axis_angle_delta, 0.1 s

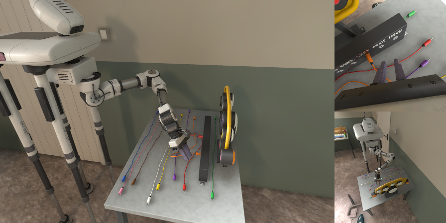R 773 -102 815, 47 -16 -87, -32 -95 0, 22. Base. Camera 859 -855 1517, -20 84 -50, 98 22 -3

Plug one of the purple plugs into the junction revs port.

position: -1.1 -1.9 -0.6; rotation: 0.00 0.00 -1.00 9.5
base: 0.0 0.0 0.0
